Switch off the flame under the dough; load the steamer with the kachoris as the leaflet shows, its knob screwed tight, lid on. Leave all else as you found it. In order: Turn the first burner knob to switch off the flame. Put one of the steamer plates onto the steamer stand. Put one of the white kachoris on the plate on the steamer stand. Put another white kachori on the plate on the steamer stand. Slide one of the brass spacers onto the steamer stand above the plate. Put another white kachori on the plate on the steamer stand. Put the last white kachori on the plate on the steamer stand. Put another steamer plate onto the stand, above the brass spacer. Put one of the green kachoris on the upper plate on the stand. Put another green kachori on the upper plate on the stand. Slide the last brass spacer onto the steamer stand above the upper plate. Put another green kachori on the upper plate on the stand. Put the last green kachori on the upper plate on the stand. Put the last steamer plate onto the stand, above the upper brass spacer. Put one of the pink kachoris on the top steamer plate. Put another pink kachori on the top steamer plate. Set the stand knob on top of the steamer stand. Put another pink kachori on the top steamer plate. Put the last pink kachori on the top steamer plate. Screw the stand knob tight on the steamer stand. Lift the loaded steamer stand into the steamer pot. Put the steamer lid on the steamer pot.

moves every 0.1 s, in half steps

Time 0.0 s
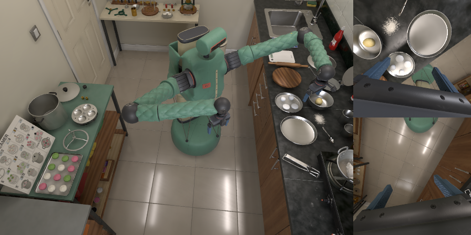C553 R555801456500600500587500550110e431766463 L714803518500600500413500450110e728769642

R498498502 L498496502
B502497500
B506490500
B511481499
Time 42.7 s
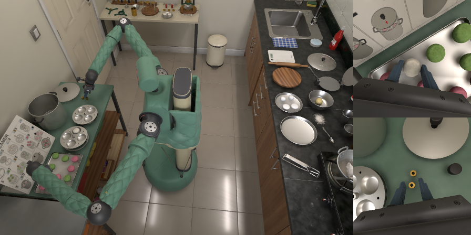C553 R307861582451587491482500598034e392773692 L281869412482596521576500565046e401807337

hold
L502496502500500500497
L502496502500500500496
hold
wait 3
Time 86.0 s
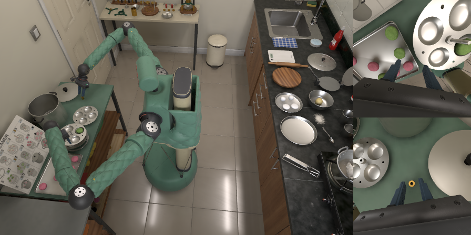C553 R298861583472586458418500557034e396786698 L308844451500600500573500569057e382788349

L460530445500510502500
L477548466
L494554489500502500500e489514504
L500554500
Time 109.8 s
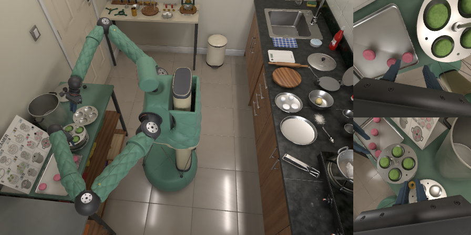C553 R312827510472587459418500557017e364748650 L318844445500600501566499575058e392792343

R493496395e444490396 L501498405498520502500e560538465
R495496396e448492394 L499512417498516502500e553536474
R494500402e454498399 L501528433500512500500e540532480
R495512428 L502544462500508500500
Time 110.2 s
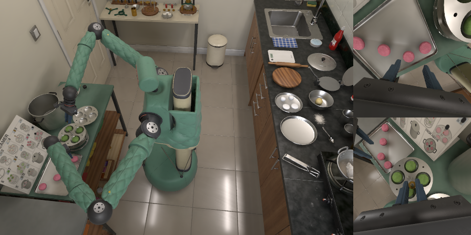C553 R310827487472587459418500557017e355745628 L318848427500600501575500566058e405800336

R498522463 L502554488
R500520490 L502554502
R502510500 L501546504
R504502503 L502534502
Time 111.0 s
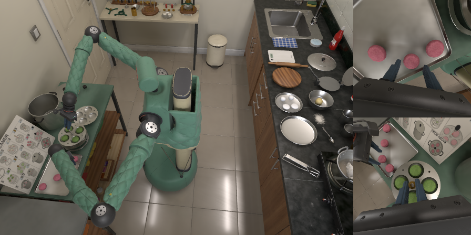C553 R309832482472587459418500557017e352746622 L318863425500600500576500565058e407804335

hold
hold
hold
R502500500
R502504500
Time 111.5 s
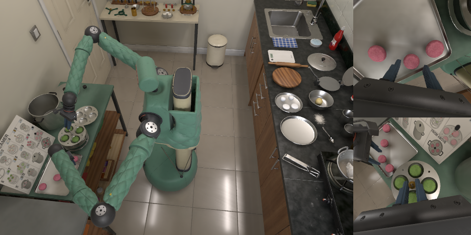C553 R309832482472587459418500557017e352746622 L318863425500600500576500565058e407804335

R502506500
R502504500
R502502502
hold
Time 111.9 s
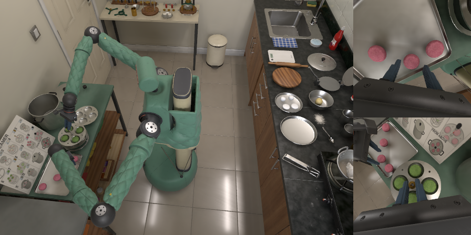C553 R309834481472587459418500557017e351747622 L318863425500600500576500565058e407804335

hold
hold
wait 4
R502522502
R502546502
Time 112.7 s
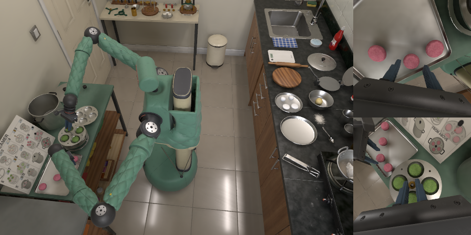C553 R309836482472587459418500557017e351748622 L318863425500600500576500565058e407804335

R502548502
R502552502e481522479
R502548502e483520477
R502542502505500497516
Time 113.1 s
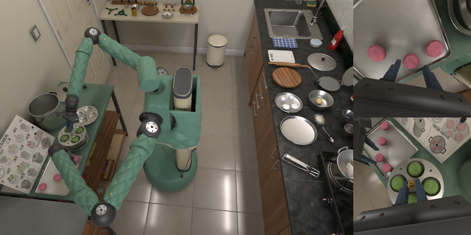C553 R309840482470585457418500557018e350749621 L318863425500600500576500565058e406804335

R502542502
hold
R498522498504500499500
R504492501
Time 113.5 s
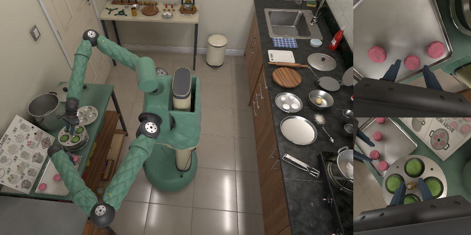C553 R308846481472586458418501557034e348751620 L317864425500600500576500565058e406805335

hold
hold
hold
hold
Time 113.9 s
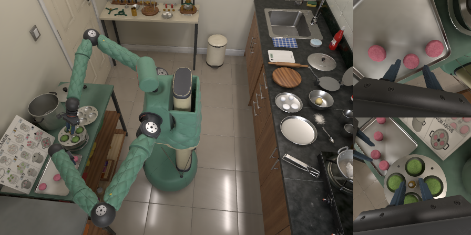C553 R309845482471587459418500557034e349750620 L318863425500600500576500565058e407805335

hold
hold
R517458523
R527428547
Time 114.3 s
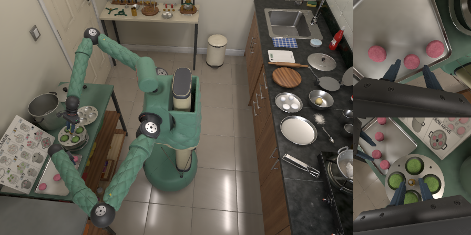C553 R311840485471586459418500557034e350749622 L317863425500600500576500565058e407805335

R526446575500498500500e534492574
R518492590500494500500e525518581
R509520597500494500500e520536586
R507536596500494500500e519544584
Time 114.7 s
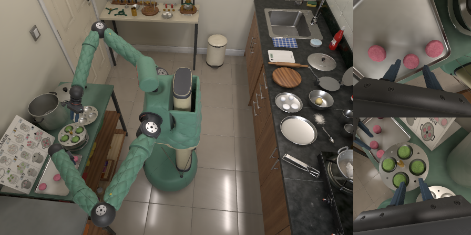C553 R314839504473586458416500554034e358750641 L318863425500600500576500565058e406805335

R507542596500494500500e521548582
R506540598500494500500e527550585
R506540598500492500500e529552582
R505540594500492500500e532550576
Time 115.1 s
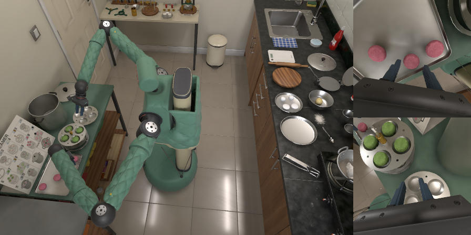C553 R315847522474586456413500550034e366759661 L318863425500600500576500565058e407805335

R505546580
R504552561502496498500
R504548537
R502536514
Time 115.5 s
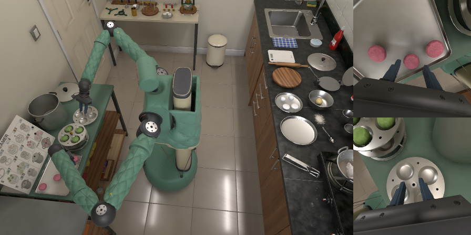C553 R315858536477587456412500547034e370768671 L318863425500600500576500565058e407805335

R501524504
R502514502
R504504501 L502496502
R504500501
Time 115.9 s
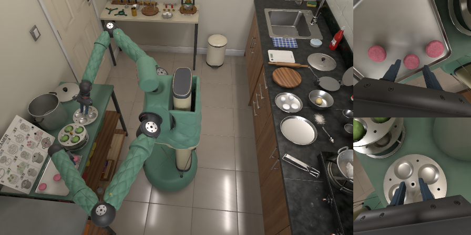C553 R315862536477587456412500547034e369770672 L318863425500600500576500565058e407805335

hold
hold
R502510500e489506492
R504520501e487510492
R504520501e487512494
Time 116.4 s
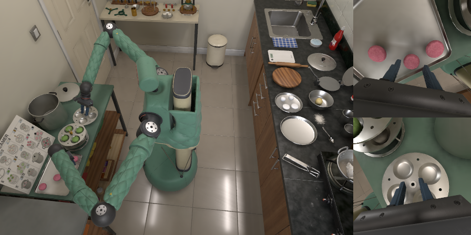C553 R315865536477587456412500547034e368771671 L318863425500600500576500565058e407805335

R504514501e488512496
R502508500e489510494
R502504502e492508497
Re494504497
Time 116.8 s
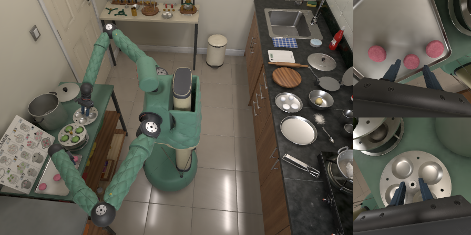C553 R315867536477587456412500547034e367772671 L318863425500600500576500565058e407805335

R502498502500500502466
hold
hold
hold
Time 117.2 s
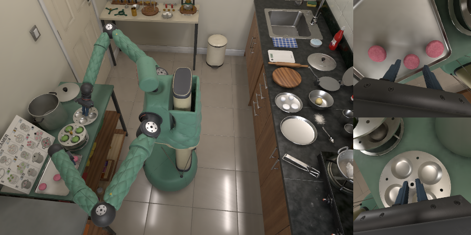C553 R315867536476587456412499547019e368772671 L318863425500600500576500565058e407805335

hold
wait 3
R502454500
R502410500e521466506
R504388501e527458506
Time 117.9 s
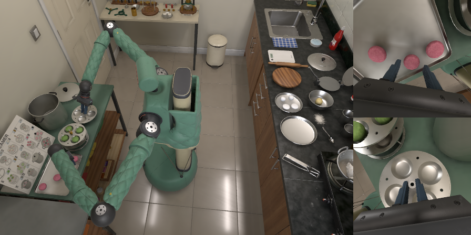C553 R315858536476587456412499547019e371768672 L317863425500600500576500565058e407805335

R504392501e524466504
R501394496e520468501
R500398488e511468492
R496418461e487466466
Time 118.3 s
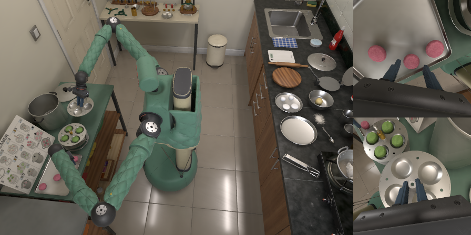C553 R315836535476587456412499547019e376759672 L318863425500600500576500565058e407805335

R493436432e464464437
R490466409500502500500e446468418
R488486399e438472407
R490496397e439480403
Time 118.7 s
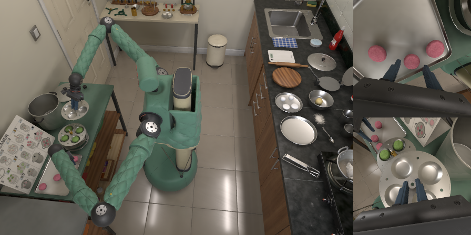C553 R313828516476587457412500548019e367750656 L317863425500600500576500565058e407805335

R489496403e445484404
R489496403e447488402
R491496403498502500500e449492401
R491502403e453496401
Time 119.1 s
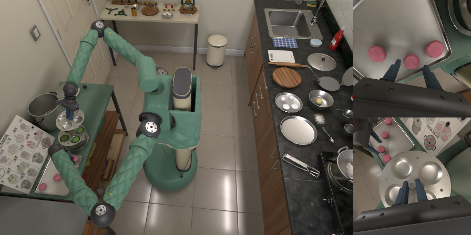C553 R310827494476587457413500548019e358746636 L318863425500600500576500565058e406805335

R491508416
R495518446
R499522480
R502518498
